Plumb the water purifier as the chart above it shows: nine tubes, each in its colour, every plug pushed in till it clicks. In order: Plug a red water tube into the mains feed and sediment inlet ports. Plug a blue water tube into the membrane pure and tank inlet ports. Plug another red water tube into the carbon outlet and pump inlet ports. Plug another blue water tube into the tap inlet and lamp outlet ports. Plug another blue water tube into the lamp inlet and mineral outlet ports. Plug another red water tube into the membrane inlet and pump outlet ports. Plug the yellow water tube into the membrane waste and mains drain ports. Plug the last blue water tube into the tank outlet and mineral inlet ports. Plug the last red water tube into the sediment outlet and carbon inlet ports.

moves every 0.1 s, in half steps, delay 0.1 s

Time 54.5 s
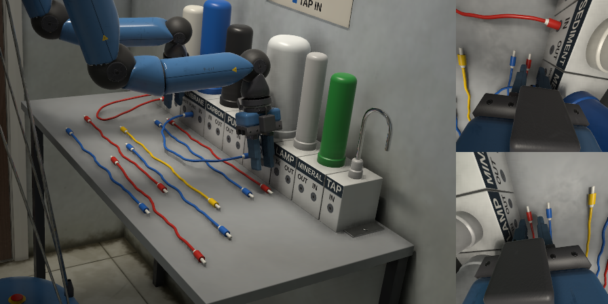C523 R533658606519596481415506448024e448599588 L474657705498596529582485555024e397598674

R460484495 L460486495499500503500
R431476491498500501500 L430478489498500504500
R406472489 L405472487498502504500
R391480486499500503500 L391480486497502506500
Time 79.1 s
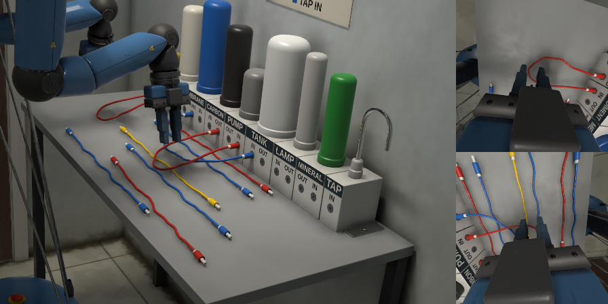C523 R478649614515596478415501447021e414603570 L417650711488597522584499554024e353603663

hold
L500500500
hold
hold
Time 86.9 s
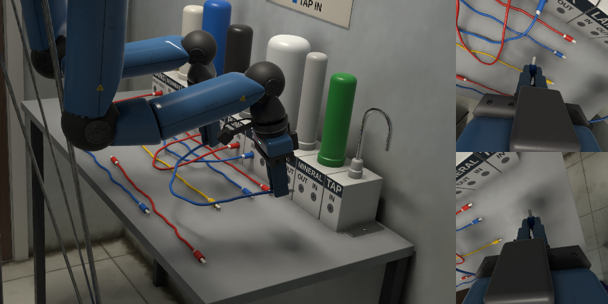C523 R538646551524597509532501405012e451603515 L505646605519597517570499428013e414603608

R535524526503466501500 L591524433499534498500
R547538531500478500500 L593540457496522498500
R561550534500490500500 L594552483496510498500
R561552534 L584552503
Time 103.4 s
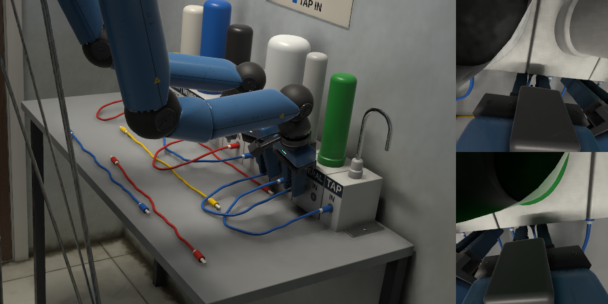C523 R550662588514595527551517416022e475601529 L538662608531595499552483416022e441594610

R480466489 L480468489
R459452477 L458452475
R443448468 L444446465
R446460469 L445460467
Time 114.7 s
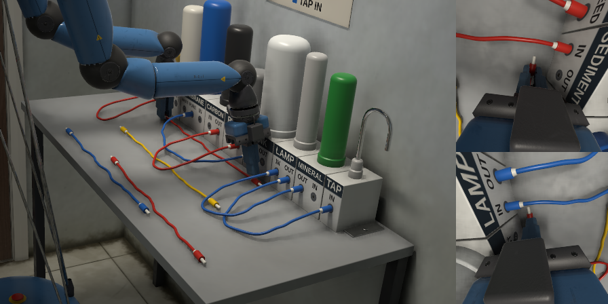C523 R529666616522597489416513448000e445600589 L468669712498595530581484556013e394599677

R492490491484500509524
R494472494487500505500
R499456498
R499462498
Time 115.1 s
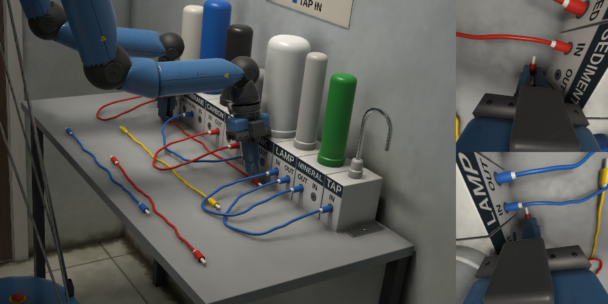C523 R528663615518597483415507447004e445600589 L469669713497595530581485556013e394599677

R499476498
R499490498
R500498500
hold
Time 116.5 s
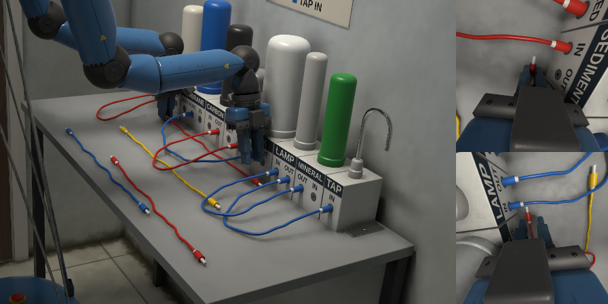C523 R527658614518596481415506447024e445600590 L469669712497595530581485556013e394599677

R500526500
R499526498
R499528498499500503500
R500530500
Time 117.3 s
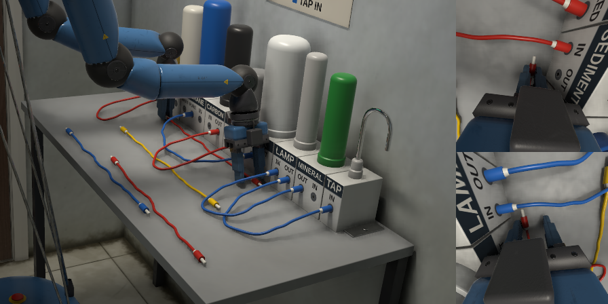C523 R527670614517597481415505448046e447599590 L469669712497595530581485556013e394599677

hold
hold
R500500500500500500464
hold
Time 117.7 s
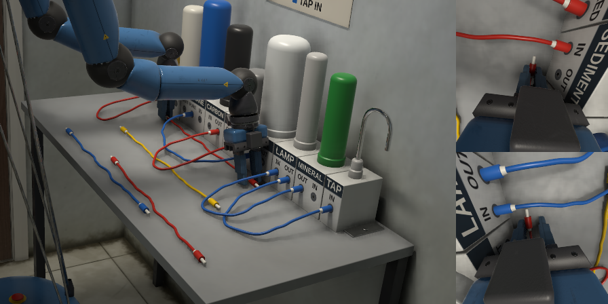C523 R527671614517597481415505448022e447599590 L469669712497595530581485556013e394599677

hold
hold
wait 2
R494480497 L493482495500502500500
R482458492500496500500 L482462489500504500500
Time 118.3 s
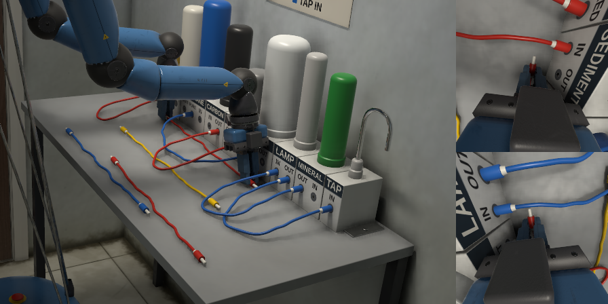C523 R527671614518597481415505447012e447599590 L469669712497595530581485556013e394599677

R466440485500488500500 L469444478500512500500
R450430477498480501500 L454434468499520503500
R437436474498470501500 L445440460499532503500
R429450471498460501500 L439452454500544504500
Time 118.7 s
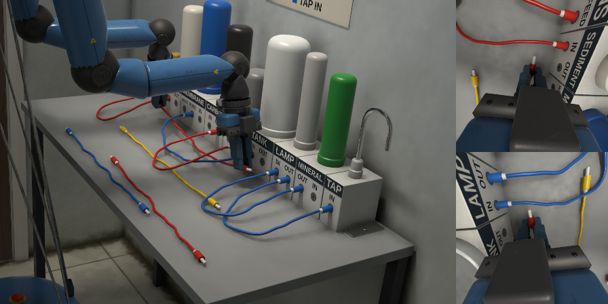C523 R521659611519597483420505440014e438602586 L462658708500595530586485548013e384602674

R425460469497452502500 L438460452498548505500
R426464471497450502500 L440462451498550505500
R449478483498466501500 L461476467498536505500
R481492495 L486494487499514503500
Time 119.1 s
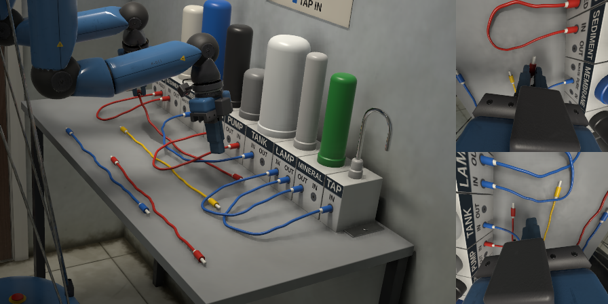C523 R505649605524597489445504417000e420604577 L449648697507596528598488516013e367604670

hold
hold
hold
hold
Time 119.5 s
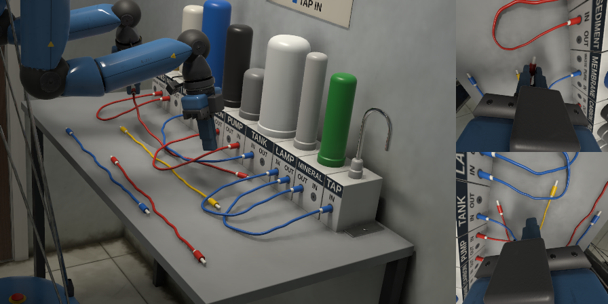C523 R502648604524597490449503414000e417603576 L448648696508596527599489510013e365604670

hold
R509504508500500500522
R523512521
R542520538498500501500
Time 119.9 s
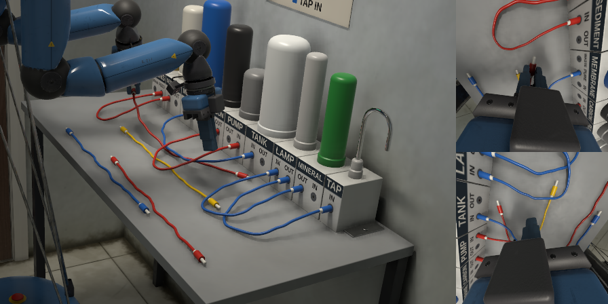C523 R503648605524597490449503414000e418603576 L447647696508596527599489510013e365604670

R556528551497502502500
R562530557
R558528554498500501500
R543520540
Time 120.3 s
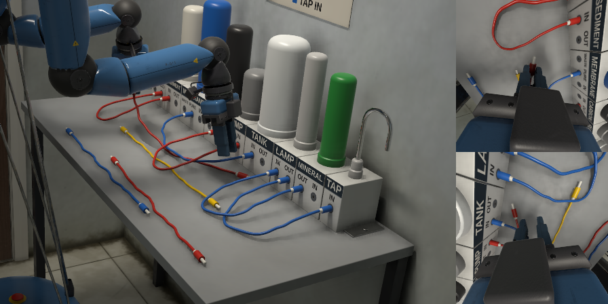C523 R514654615523597487448501414022e431603583 L448648696508596527599489510013e365604670

R528512525500500500500
R513506511
R505500504
hold
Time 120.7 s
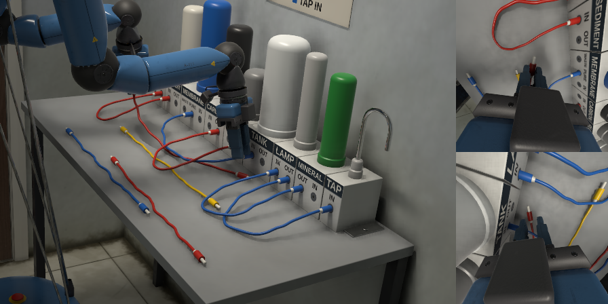C523 R521658622522597486448500415022e439601589 L448648696508596527599489510013e365604670

hold
hold
R491500505 L497512502
R483500514 L494528506
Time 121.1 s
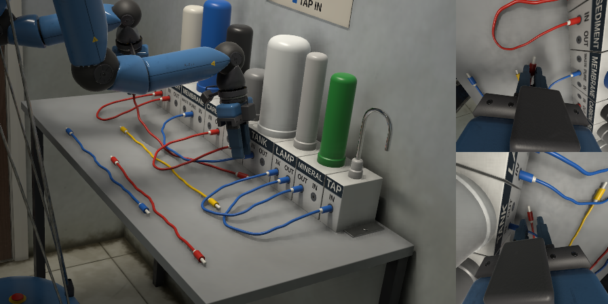C523 R521658622522597487448500414022e439601589 L448647696508596527599489510013e365604670

R473500525 L490546510
R466498533 L486560515
R461498536 L477562520
R459500537 L474554526
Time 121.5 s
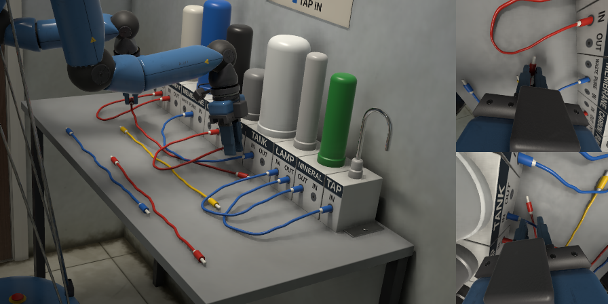C523 R516658627523597487448500414022e437602589 L446657698508596527599489510013e362604669

R459500537 L463536537
R460500539 L454520544
R460500539 L451512551
R459500537 L447512553500500500500
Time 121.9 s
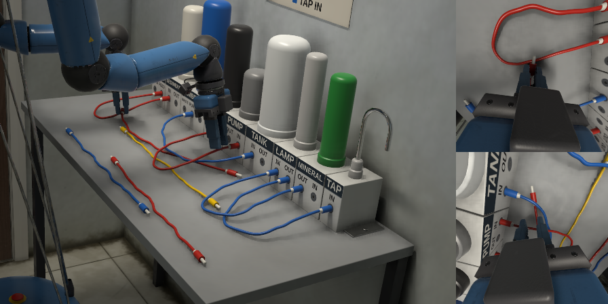C523 R507658635523596487448500414022e434602589 L438666706508596527599489510013e357603667

R461500536 L447510553
R462500535 L452508550
R472500527 L463508540
R482500517 L475504525
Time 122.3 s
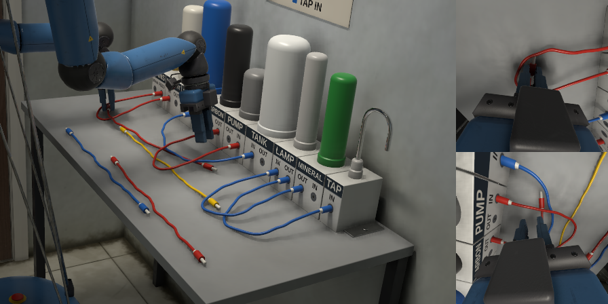C523 R498658643523596487448500414022e432602590 L426668717508596526599489510013e352602663

R491500508 L486502512
hold
hold
R500498500500502500500
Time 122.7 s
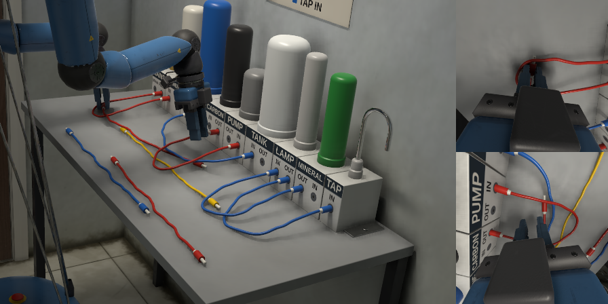C523 R495658645523597487448500414022e432602591 L423669721508596527599489509013e352602661

hold
hold
R491500505 L492500507
R482500513 L483500519
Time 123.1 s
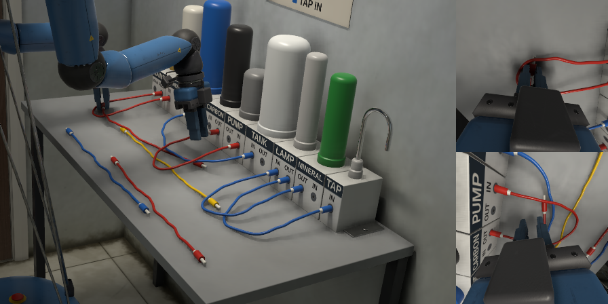C523 R495658645522597487447500415022e432602591 L423669721508596527599489509013e352602661

R469500522500502500500 L472500532
R459498530500504500500 L463500544
R455498535500504500500 L458500551
R453500536500504500500 L457498554
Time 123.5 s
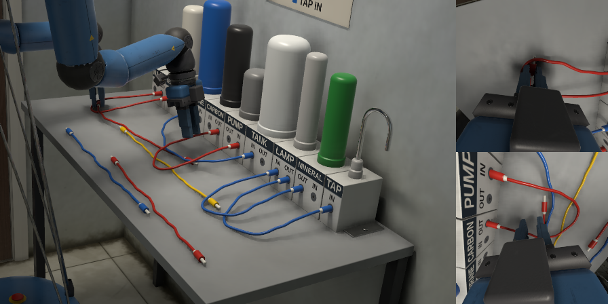C523 R489658650522596486446500416022e431602592 L418669727508596527599489509013e353602659

R452500537501506502500 L455498555
R452500537501506502500 L454500553
R451500535500504500500 L457500554
R451500535500504500500 L457498554
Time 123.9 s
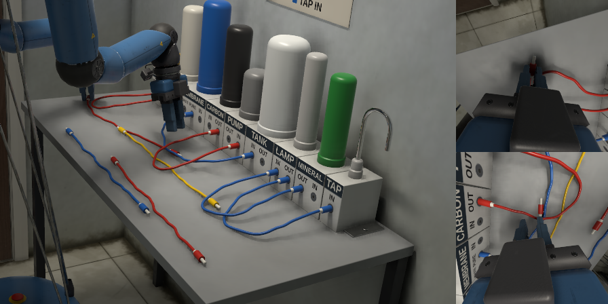C523 R478658658521597486443500418022e430602595 L408669739508596526599489510013e357603658

R452500537500504500500 L457498554
R453500536501504502500 L459498553
R454500533499504503500 L460500550
R457498534500504500500 L462500547
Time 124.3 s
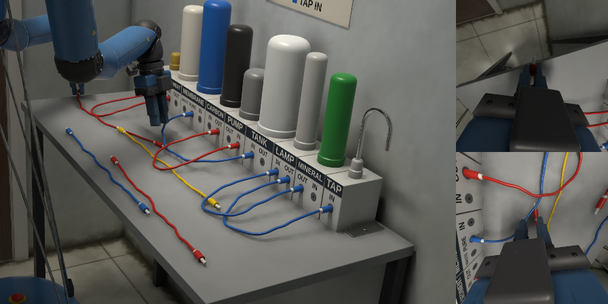C523 R468658666521597485440500420022e429601599 L398669751508596527599489509013e362603662

R466500526500504500500 L470500536
R478500515 L480498525
R490500506 L491498512
hold
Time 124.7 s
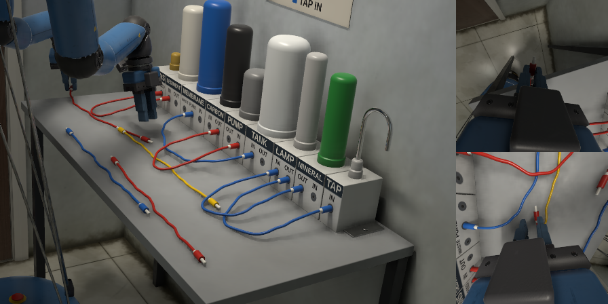C523 R460658671521596484438500421022e428600603 L391669759508596527599489510013e364604667

hold
hold
hold
hold
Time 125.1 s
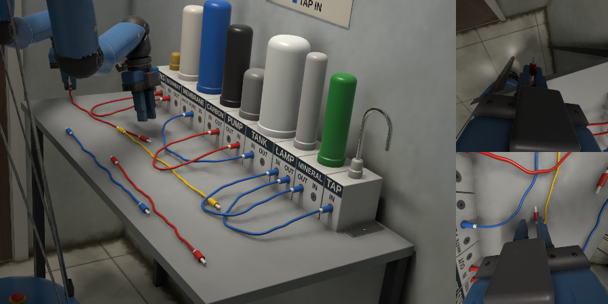C523 R460658671520597484438500421022e428600603 L391669759508596527599489510013e365604667

hold
R502498499 L502500499
hold
R500500500
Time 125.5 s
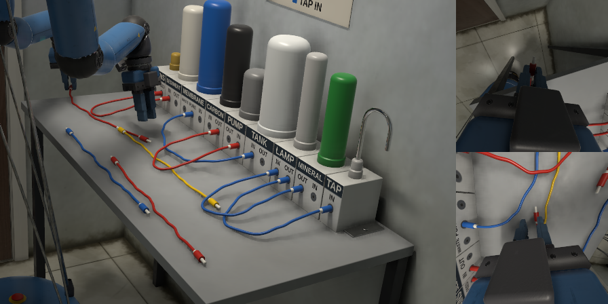C523 R460658671520597484438500421022e428600603 L391669759508596527599489510013e365604667

hold
hold
R496512498494504506500
R493526495488506511500
R493538495485508513500
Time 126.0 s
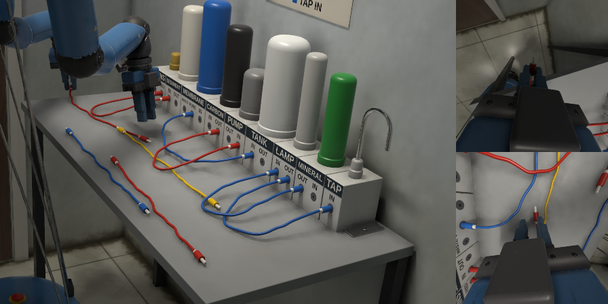C523 R460659671519597482438497422022e429599604 L391669759508596527599489510013e365604667

R491546496485510513500
R494542497491506508500
R496530498498502504478
R497518499
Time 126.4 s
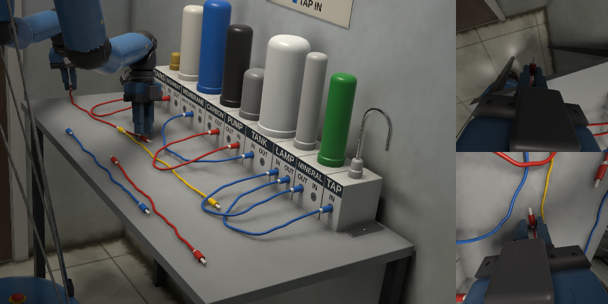C523 R458668670509595471434484427022e431597612 L392669759508596527599489510013e365604667

R500508500
R500502500500500500500
hold
hold
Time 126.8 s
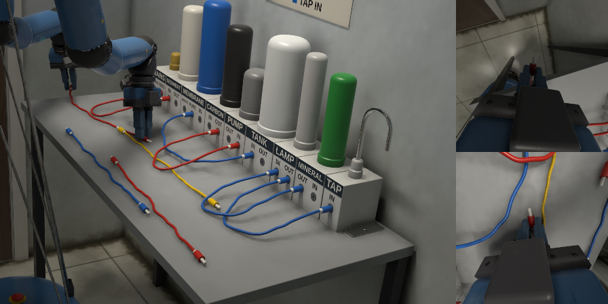C523 R458671670508595471434483427012e432596612 L391669759508596527599489510013e365604667

hold
hold
R497480499500498500500 L499482498
R497460499500496500500 L500462496500504500500
R502440495502490499500 L507444489500510500500
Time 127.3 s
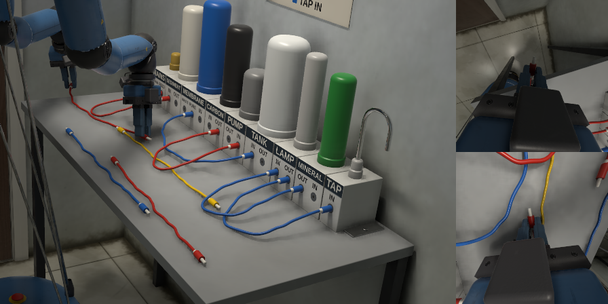C523 R458668670509595471435484426012e431597612 L391667759508596527599489509013e364604667

R509426488502482499500 L519432480500516500500
R522430483502470499500 L540436468499526503500
R535444476503460498500 L558446460500536504500
R542454472504454495500 L567454455500540504500
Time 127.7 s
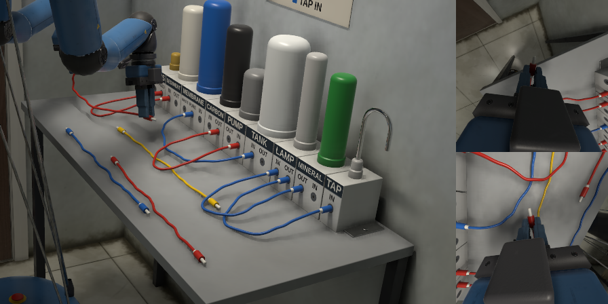C523 R461653667514596476449486415012e430599606 L398653754511596526599490493013e363603664

R542460469504452495500 L571460451499540503500
R539470464503456498500 L572470436499540503500
R536480459503460498500 L571480423499538503500
R533486453506462499500 L569486415501534502500
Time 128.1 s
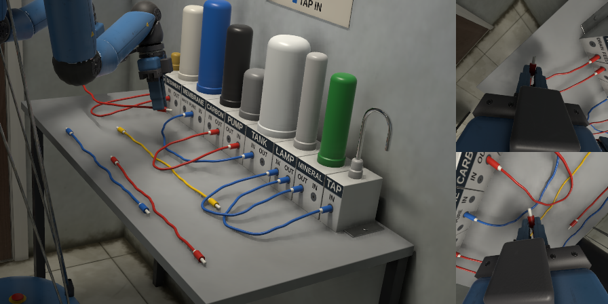C523 R470646660523596486480490402012e428602596 L413645742515596522593494464013e361603663

R532488452506462499500 L571490409501532502500
R531492453504464500500 L571492407501532502500
R529494458503466498500 L571494409499532503500
R529500470504468500500 L574500412498530501500
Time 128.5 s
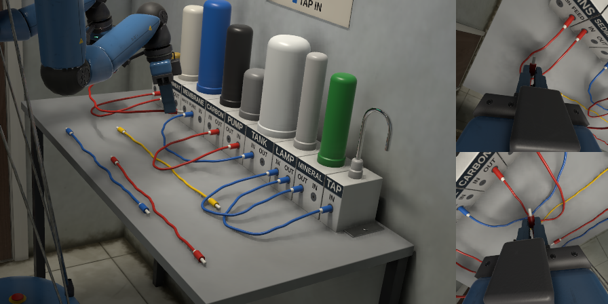C523 R477643650526597497508494401012e425603584 L429643722518596520582496442013e357603663

R529504482504470500500 L578506414500528500500
R526508490503472501500 L579512416500526500500
R527510494503472501500 L580512418500524500500
R525512495505474502500 L581512415498524501500
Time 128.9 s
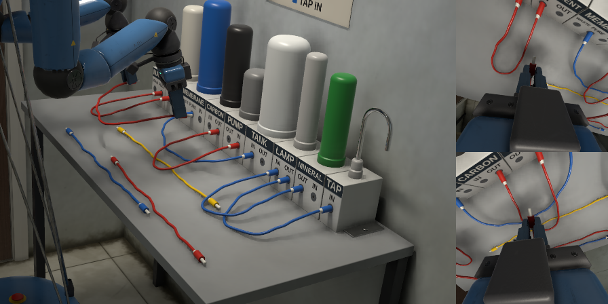C523 R483644646525597505531497405012e423604579 L446644704521596517568498427013e359603667

R525514495505474502500 L581514415498524501500
R530518497503476501500 L581520424499520498500
R536524503503480501500 L584526437499518498500
R548540512503488501500 L586540456500512500500
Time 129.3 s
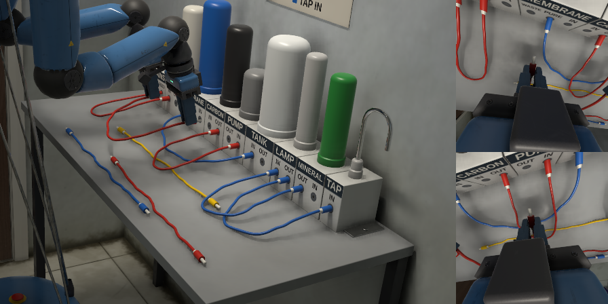C523 R489648645522597513549501413012e423604579 L464648687523597513556498417013e370603670

R557550520 L584552478500506500500
R557548523502498499500 L576552496
R550540523 L562542504
R532526516500500500500 L539526508499500498500
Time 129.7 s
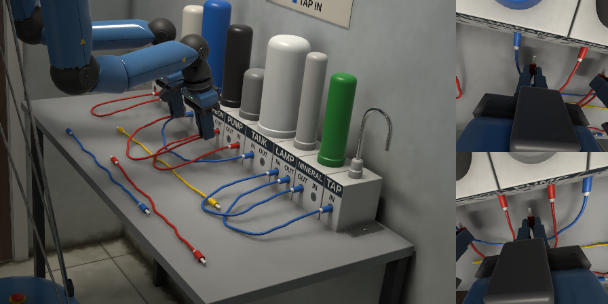C523 R501659650521597515552502415012e429603585 L481658683523597512552499414013e386601671

R517512509 L519512510
R506502503 L507504505499500498500
hold
hold
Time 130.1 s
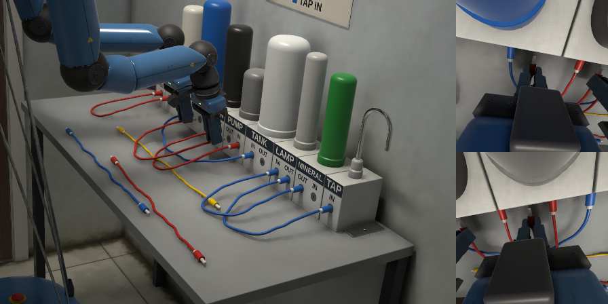C523 R505661651521597515552502415012e434602589 L485661684523597511552498414013e392600672

hold
hold
hold
hold
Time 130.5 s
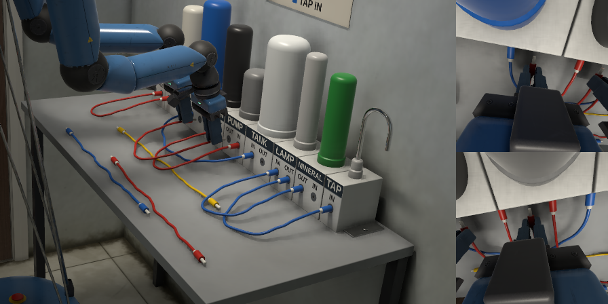C523 R505661652521597515552502415012e434602589 L485661684523597511552498414013e391600672

hold
R501500502499500503500 L504500502
R505500504 L507500505
R510498506498500504500 L511500507
R516498507498500504500 L515500510
